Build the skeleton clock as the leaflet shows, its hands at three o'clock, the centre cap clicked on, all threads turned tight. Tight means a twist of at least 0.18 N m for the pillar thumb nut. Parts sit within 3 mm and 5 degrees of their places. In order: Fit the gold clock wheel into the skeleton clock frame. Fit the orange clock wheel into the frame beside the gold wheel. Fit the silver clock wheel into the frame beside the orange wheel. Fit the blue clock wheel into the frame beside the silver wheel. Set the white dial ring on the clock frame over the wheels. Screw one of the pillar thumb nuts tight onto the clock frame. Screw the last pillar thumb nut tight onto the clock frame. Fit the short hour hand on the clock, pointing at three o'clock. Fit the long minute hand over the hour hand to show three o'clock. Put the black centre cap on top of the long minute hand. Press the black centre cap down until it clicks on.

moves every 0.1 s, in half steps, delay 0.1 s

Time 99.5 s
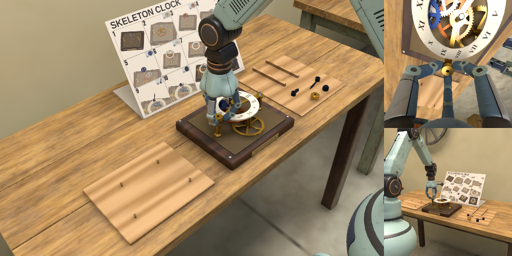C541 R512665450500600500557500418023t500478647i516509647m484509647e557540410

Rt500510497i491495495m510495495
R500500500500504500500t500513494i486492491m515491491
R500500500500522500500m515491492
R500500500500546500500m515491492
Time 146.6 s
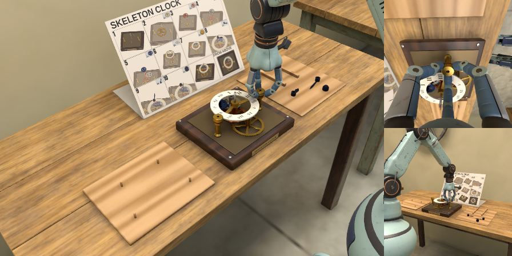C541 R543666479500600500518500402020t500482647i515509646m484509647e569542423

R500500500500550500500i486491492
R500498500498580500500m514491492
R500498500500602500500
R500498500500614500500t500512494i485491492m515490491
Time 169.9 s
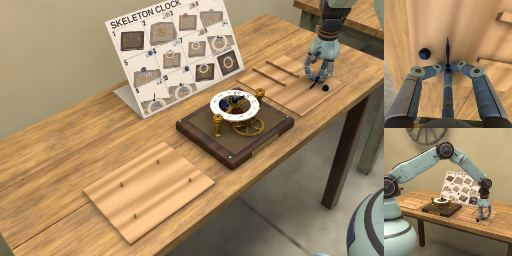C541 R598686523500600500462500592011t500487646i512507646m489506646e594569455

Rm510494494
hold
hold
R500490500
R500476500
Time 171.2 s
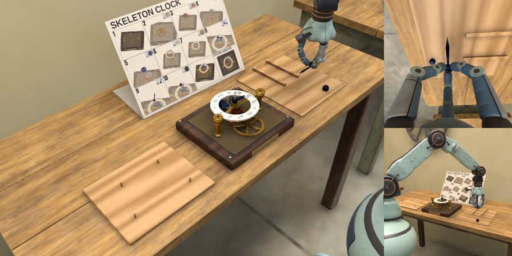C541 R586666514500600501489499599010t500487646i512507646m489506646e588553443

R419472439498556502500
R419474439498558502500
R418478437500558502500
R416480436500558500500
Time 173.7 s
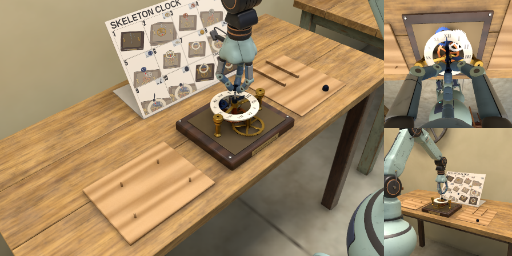C541 R525654468500600500598500517010t500487646i512506646m489506646e565537413

R500512500
R500510500
R500510500
R500512500
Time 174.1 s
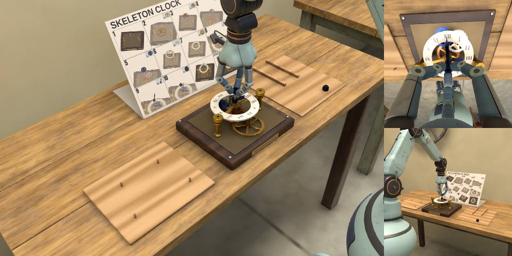C541 R525656468500600500599500517010t500487646i512506646m489506646e564538414

R500512500
R500512500
R500512500
R500512498
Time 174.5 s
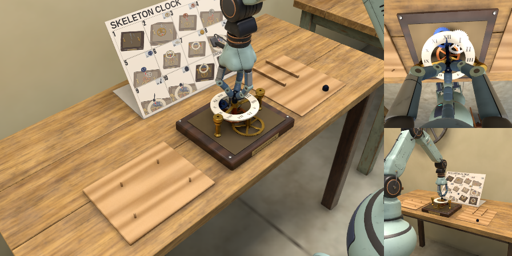C541 R525659468500600500599500517010t500487646i512506646m489506646e564539415

R500510498
R502510500
R502508500
hold
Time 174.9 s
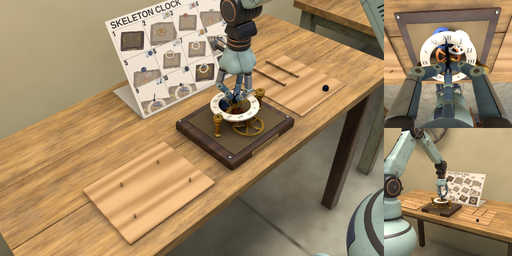C541 R525661468500600500599500517010t500487646i513506646m490506646e563540416

hold
Rt500505497i493497496m506497497
R500500500t500501500i499499500m501499500
Rt500498500i501501500m498501500
R500498500t500496500i503502500m497502500
Rt500496500i504502500m496502500
R500500500t500497500i503502500m497502500
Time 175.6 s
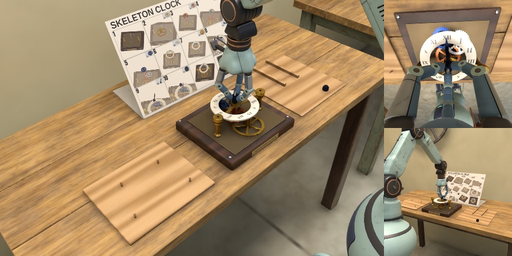C541 R525661468500600500599500517016t500483646i515507646m487507646e563540416

Rt500498500m496502500
Ri501501500
R500498500t500499500i501501500
R500488500
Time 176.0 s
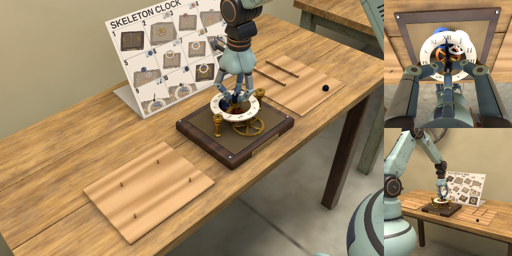C541 R525661468500600500599500517022t500481646i517509646m484510646e563540416

R502476500t500496500i502502500m497502500
R509462506
R522454512t500495500i504503500m495503500
R548462527500502500500
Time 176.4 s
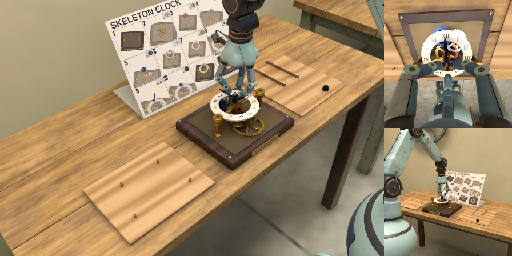C541 R527653469500600500599500517030t500477646i520511646m480511646e566537413

R570478539
R585494547
R589508550
R591516550500502498500
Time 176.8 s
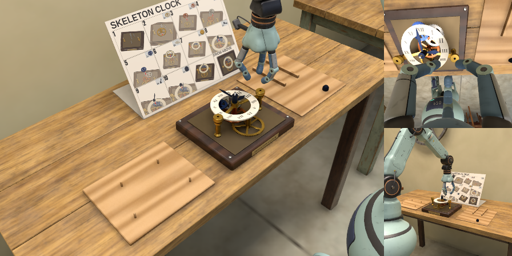C541 R542651477499600500599501516035t500475646i522512646m478513646e571535415

R591522550
R589526550
R591528550
R591530550502502498500
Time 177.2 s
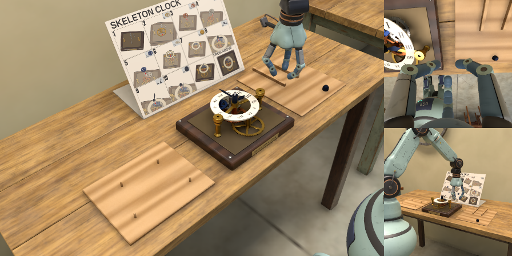C541 R564656490499600499599501515035t500475646i522513646m478513646e579539425

R587534550
R587536548
R585536547
R585538547500502500500
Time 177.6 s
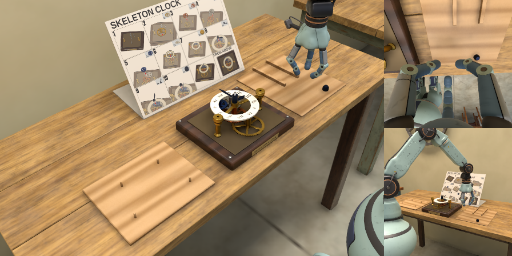C541 R581663499500600500599500514035t500475646i522513646m478513646e584543432

R581540545
R566536538
R552530529
R533520518
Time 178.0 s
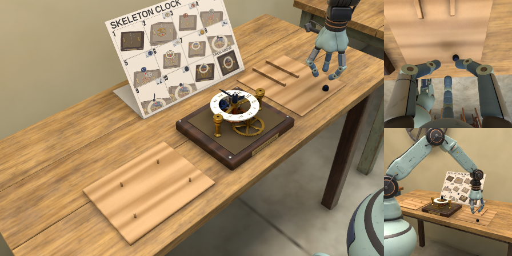C541 R599672509499600499599501513035t500475646i522513646m478513646e593553444

R517514509
R508508503
R504504501
hold
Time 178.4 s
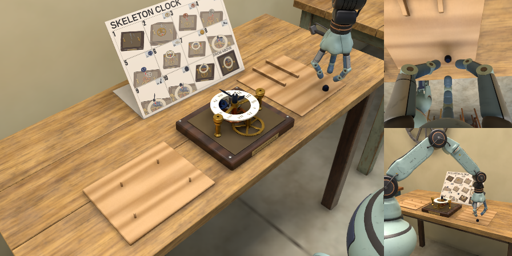C541 R601674510499600500599501513035t500475646i522513646m478513646e594554445

R500500500
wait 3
R500510500
R500522500
R498532500
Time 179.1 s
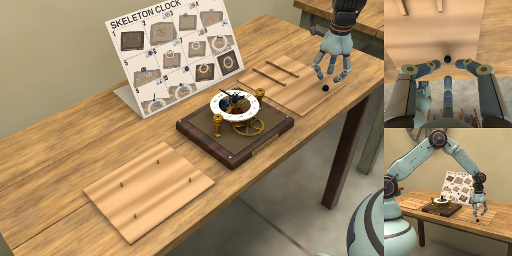C541 R601676510500600500599500513035t500475646i522513646m478513646e594555445

R498536500
R500536500
R500534500
R500524500
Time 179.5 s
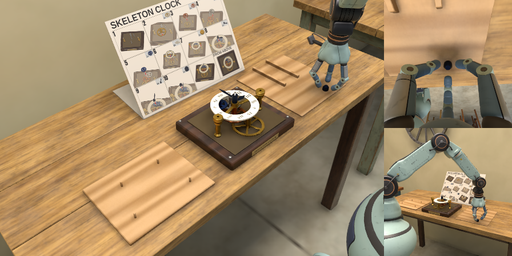C541 R601684510500600500599500514035t500475646i522513646m478513646e594560449

R500516498
R500508500
R500504500
Rt500504501i497498501m503498501
hold
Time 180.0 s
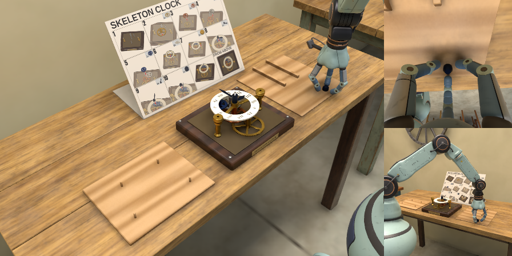C541 R601686510500600500599500513035t500475646i522512646m478513646e594561450

Rt500504500i496498500
Rt500506500i495497500m505498500
R498506500t500506500i495497500m505498500
Rt500505500i495498500m505497500
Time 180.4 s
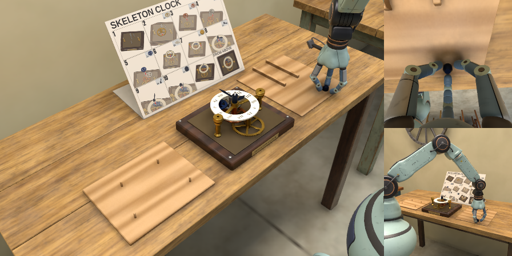C541 R601686510500600500599500514027t500480647i519510647m480512647e594561450

Rt500505500i495497500m504497500
Rt500506500i495497500m504497500
Rt500500499i500499500m504497500
Rt500503498i496497498m503498498
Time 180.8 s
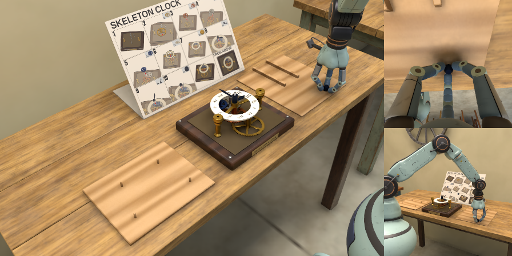C541 R601686510500600500599500514017t500485647i514509647m484509647e594561450

Rt500507496i491494495m508495495
Rt500512495i486492492m512493493
Rt500512495i486491492m513493493
hold
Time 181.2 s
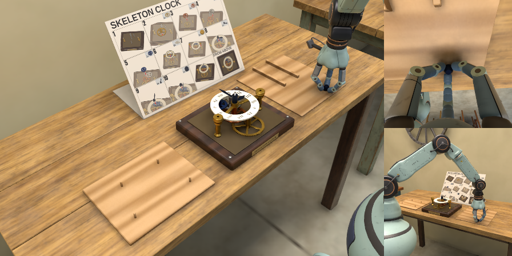C541 R601686510500600500599500514015t500486646i514508646m486508646e594561450

hold
R500494498t500510495
R500482498
R500460500
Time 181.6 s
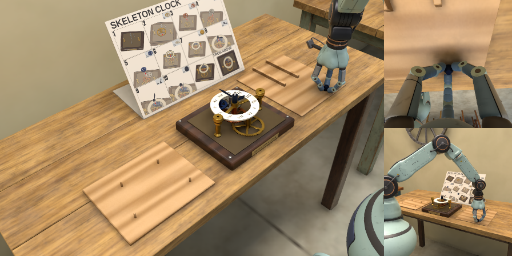C541 R601686510499600500599501513014t500487646i513509646m486508646e594561450

R498444500
R485438491
R469440482
R444444470
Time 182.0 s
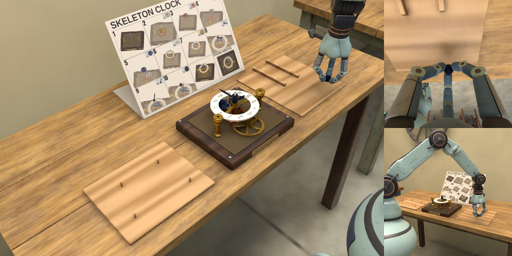C541 R599673509499600500599500513014t500487646i513508646m486508646e592552443

R428452461
R419458455
R417464453
R415470453
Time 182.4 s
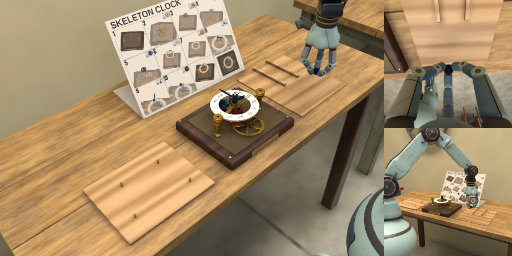C541 R585664501500600500599500513014t500487646i513508646m486508646e587545435

R415474455
R413476454
R413478452
R413480452
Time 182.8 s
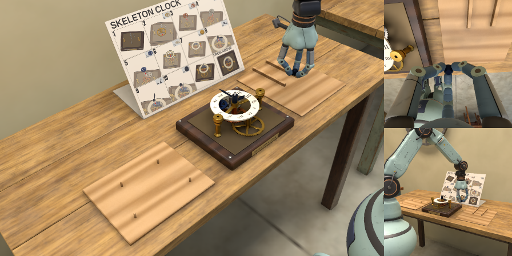C541 R566658491500600500599500513014t500487646i513508646m486508646e579539426

R413482452
R413484452
R413486452
R415490453
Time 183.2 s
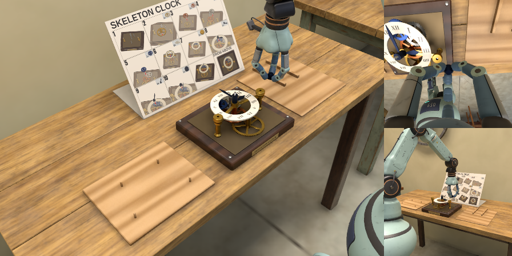C541 R547654480500600500599500514014t500487646i513508646m486508646e573536418

R420492456
R431494464
R446498472
R465502482
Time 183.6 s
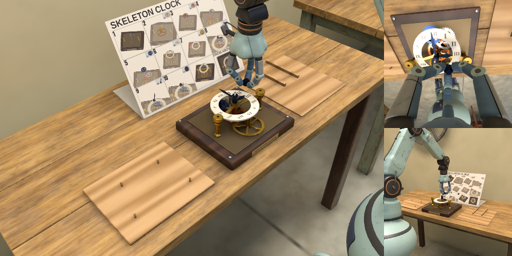C541 R528652470500600500599500513014t500487646i513508646m486508646e566536413

R482504489
R493504495
R496502497
hold
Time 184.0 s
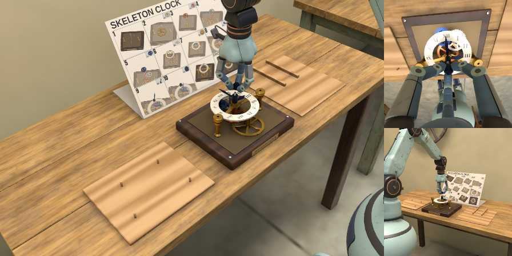C541 R525653468500600500599500514014t500487646i513508646m486508646e565537413

hold
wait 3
R500502502
R500506502
R500510502
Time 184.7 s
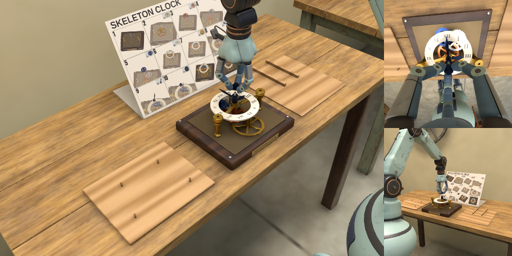C541 R524653468500600500599500514014t500487646i513508646m486508646e565537413

R500512502
R500512500
R500512500
R500512500
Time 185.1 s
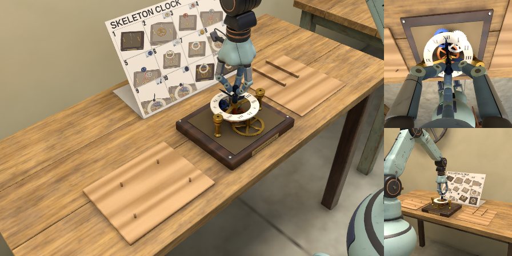C541 R524655468500600500599500513014t500487646i513508646m486508646e564538414

R500510500
R500510500
hold
hold
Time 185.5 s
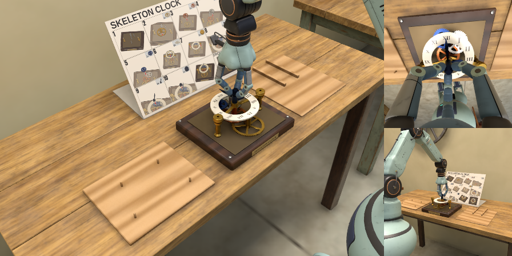C541 R524658468500600500599500513014t500487646i513508646m486508646e564539415

hold
Rt500507497i491493496m509496496
Rt500502499i497498499m503499499
R500500500t500499500i501501500m499501500
Rt500497500i503502500m497501500
